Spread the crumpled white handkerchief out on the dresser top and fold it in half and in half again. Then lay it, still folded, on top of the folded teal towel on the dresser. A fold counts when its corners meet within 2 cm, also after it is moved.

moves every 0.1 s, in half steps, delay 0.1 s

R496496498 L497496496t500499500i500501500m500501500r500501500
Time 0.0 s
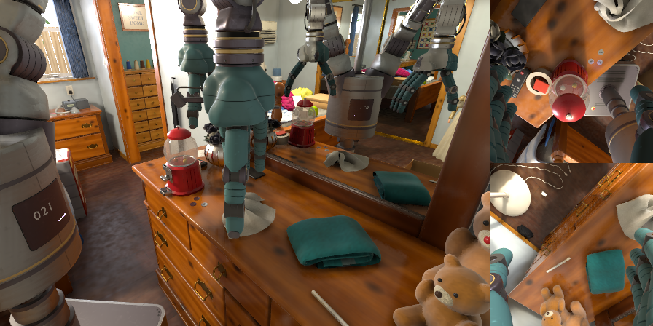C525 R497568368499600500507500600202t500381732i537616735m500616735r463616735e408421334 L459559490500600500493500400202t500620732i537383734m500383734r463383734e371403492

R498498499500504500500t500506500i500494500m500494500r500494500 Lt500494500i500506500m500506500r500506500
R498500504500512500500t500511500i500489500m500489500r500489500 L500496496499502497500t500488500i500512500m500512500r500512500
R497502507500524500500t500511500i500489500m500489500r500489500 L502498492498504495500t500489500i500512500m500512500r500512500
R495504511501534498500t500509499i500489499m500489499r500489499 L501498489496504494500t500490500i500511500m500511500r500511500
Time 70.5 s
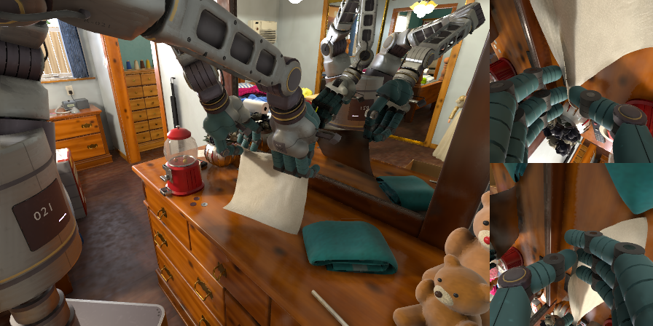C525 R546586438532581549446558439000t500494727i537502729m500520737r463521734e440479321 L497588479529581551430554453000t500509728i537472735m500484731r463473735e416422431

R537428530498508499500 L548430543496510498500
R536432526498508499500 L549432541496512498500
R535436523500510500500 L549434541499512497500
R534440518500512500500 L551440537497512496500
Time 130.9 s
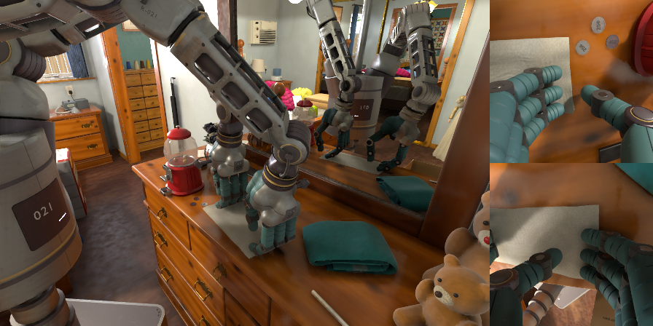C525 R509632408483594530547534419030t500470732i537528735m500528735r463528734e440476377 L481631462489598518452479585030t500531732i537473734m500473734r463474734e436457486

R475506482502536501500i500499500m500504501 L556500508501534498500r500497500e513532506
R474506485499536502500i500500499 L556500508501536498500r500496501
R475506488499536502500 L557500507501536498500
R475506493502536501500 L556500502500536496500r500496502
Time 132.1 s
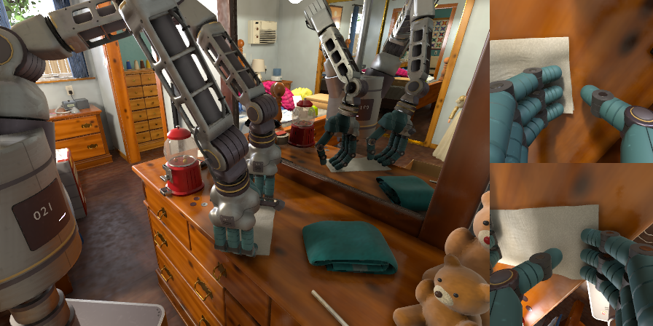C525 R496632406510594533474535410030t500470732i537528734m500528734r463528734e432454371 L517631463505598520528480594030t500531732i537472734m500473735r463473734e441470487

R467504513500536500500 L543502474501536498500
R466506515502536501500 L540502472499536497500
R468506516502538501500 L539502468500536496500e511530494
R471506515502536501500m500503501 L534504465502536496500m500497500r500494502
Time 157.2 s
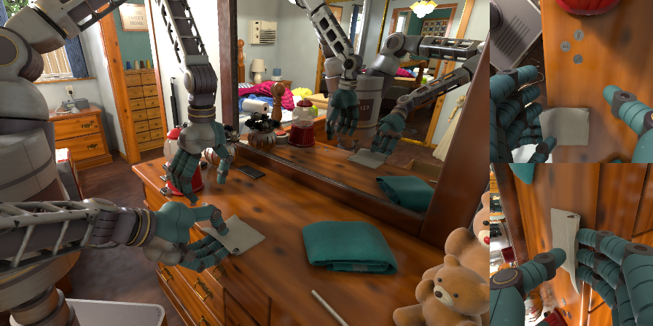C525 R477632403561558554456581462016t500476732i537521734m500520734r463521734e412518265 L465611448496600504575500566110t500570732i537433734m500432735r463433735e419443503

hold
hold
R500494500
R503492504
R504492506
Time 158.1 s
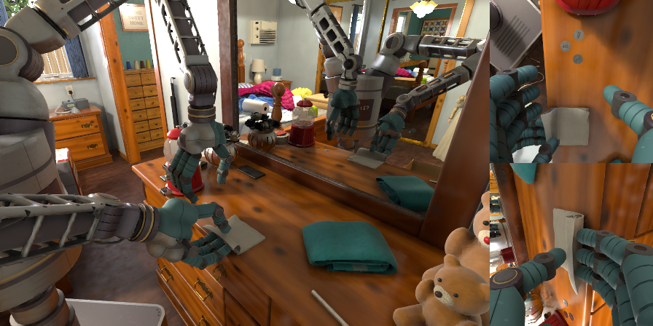C525 R479631405561559553455580461016t500476732i537521734m500520734r463521734e415515268 L465611448496600505575500566110t500570732i537433734m500432735r463433735e419443502

hold
hold
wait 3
Rt500505500i500497500m500497500r500497500
Rt500504501m500493497
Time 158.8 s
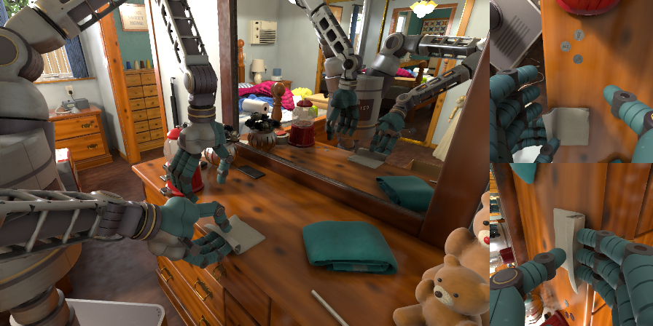C525 R479631405560560553455580461015t500477732i537520734m500520734r463521734e416514269 L465611448496600504575500566110t500570732i537433734m500432735r463433735e419443503

Rt500505500m500493497
Rt500505500m500493497
Rm500493497
Rm500493497
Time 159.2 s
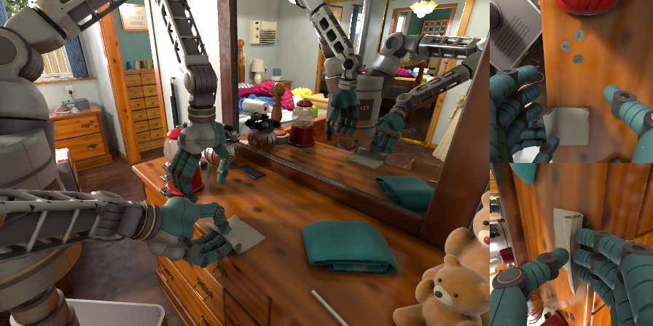C525 R479631405560560553455580461003t500482732i537518734m500513731r463518734e416514269 L465611448496600504575500566110t500570732i537433734m500432735r463433735e419443503

Rm500493497
Rm500493497
Rm500493497
hold
Rt500503499m500493497
hold
L500494500498500499500
R497490501 L503478504495498496500
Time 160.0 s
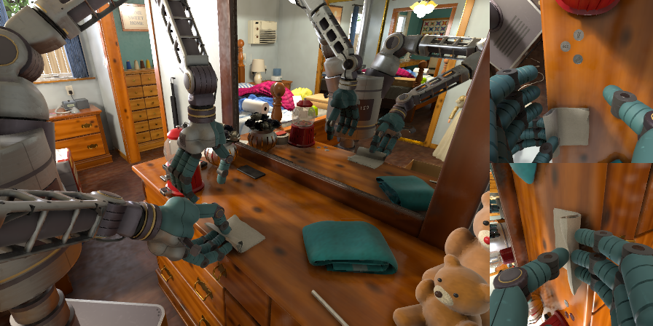C525 R479631405560560553455580461001t500482733i537518734m500511731r463518734e416514269 L465611448496600504575500566110t500570732i537433734m500432735r463433735e419443503

R499480502499500502500 L508460511493496492500
R501470503496500503500 L513438515489494490500
R502464505496500505500e524436529 L518426517486494487500
R503462508495500506500e525426532 L523424522483492485500
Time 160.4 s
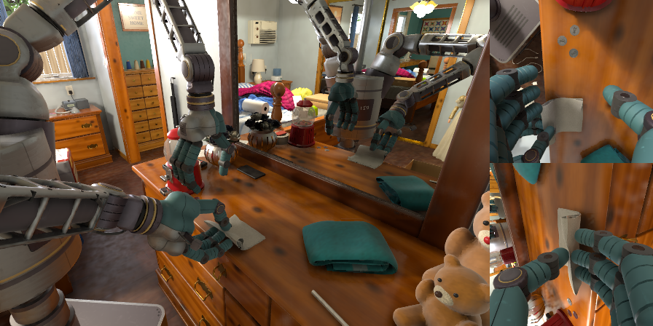C525 R480627405559561552454579460001t500482733i537518734m500511731r463518734e417509270 L467602450502600498573500568110t500570732i537433734m500432735r463433735e411437506

R506460507495500506500e523422535 L527426526483490485500
R507458508492500507500e523414541 L535434530483490483500
R511454510491500509500 L542438533483490483500
R510454511490500511500 L545442536485490484500
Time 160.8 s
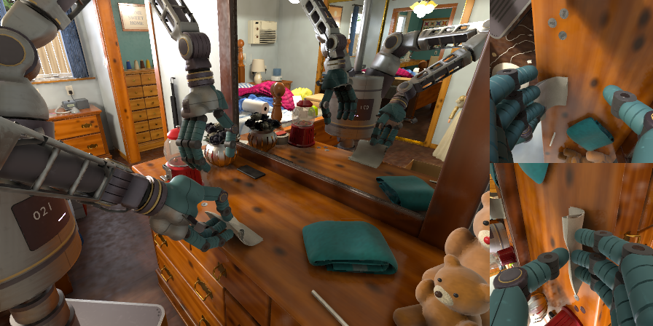C525 R481619407556567549450575456001t500482733i537518734m500511731r463518734e421493276 L475587455515598487568499573110t500570732i537433734m500432735r463433735e395427513

R512454512490500511500 L545444536485490484500
R509462509491500509500 L536456528487492485500
R506472505493500506500 L526468521490494489500
R502484501 L513482510
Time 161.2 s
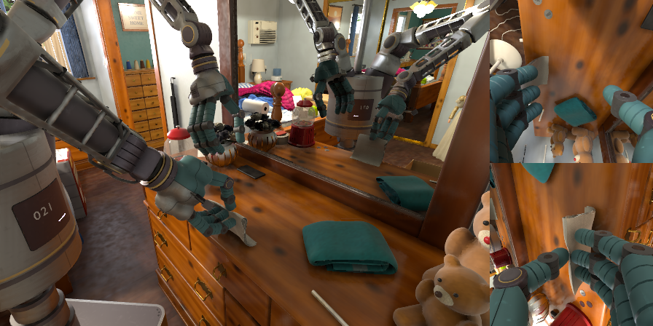C525 R484610409551574545444568452001t500482733i537518734m500511731r463518734e424470290 L484576462526594478563500578110t500570732i537433734m500432735r463433735e383425519

L504490500
R499496497 L498496495
hold
hold
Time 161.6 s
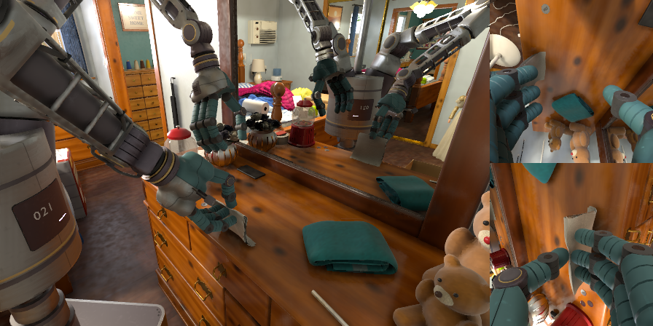C525 R484610409551574544444567451001t500482733i537518734m500511731r463518734e424468291 L485575463527594478563500578110t500570732i537433734m500432735r463433735e382425519

L496496500
hold
R497498496
L499496497
hold
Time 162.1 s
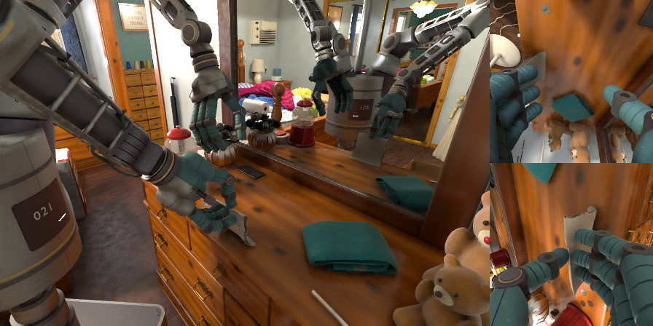C525 R484610409551574544444567451001t500482733i537518734m500511731r463518734e424468291 L485575463527594478563500578110t500570732i537433734m500432735r463433735e382425519

hold
hold
hold
R506484496500504500500
R518470495501508498500
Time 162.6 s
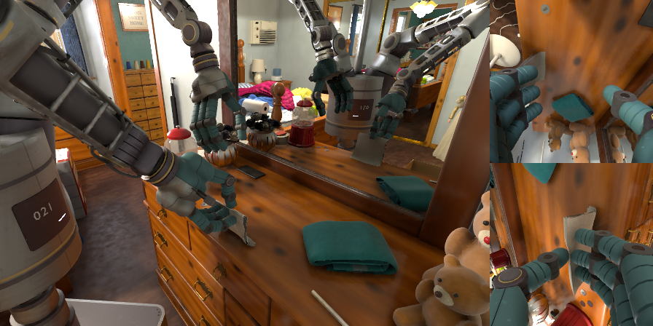C525 R484610409551574544444567451001t500482733i537518734m500511731r463518734e424468291 L485575463527594478563500578110t500570732i537433734m500432735r463433735e382425519

R531454495503512499500
R541444493504516497500
R553440492502520496500
R560444490502522496500
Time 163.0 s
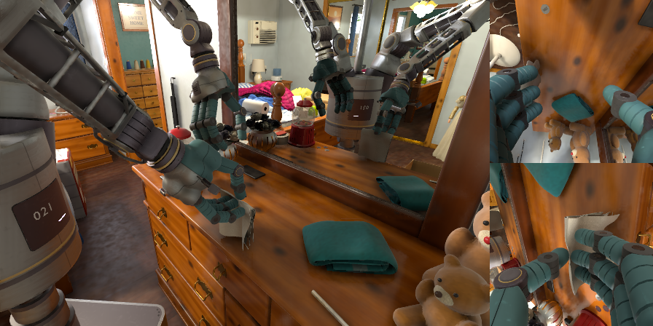C525 R492600408556573540440569459001t500482733i537518734m500511731r463518734e422462292 L485575463527594478563500578110t500570732i537433734m500432735r463433735e382425519

R570458491501524498500
R582470490499526497500
R589482489499526497500
R590490487501526498500
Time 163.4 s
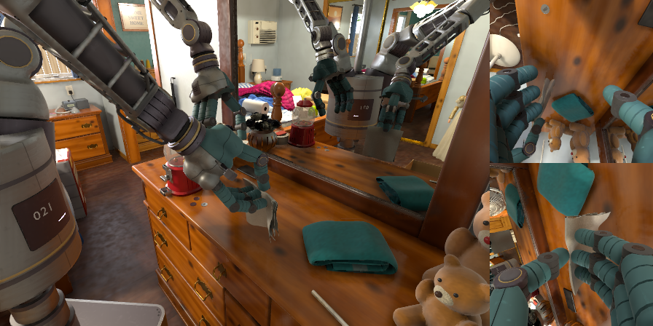C525 R509593406563572529434569470001t500482733i537518734m500511731r463518734e423456300 L485575463527594478563500578110t500570732i537433734m500432735r463433735e382425519

R591492485501528498500
R590492487500528496500
R589492489500528496500
R587494488499528497500
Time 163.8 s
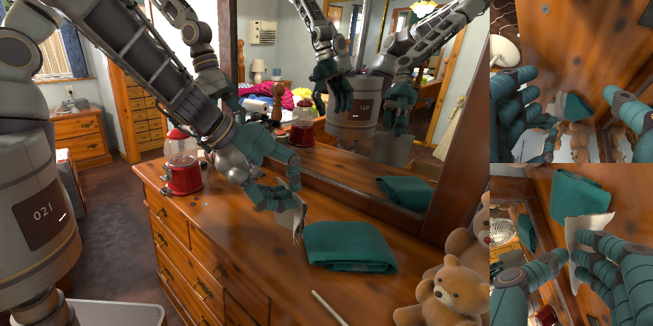C525 R530592403568572516430570484001t500482733i537518734m500511731r463518734e429459309 L485575463527594478563500578110t500570732i537433734m500432735r463433735e382424519

R585494489499524497500
R582494490499520497500
R578496488500518496500
R574498488500516496500
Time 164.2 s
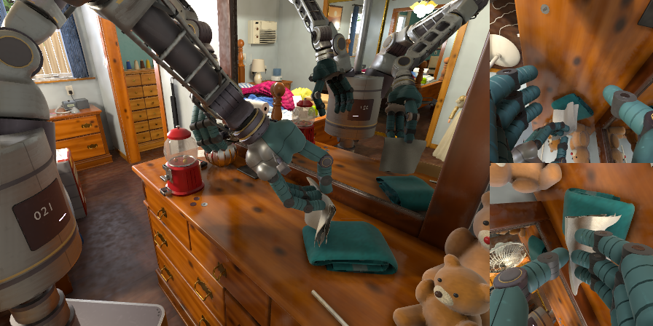C525 R549591401570572504428570496001t500482733i537518734m500511731r463518734e434463320 L485575463527594478563500578110t500570732i537433734m500432735r463433735e382424519

R572500487499514497500
R569500490501510498500
R566502491501508498500
R565500489500508496500
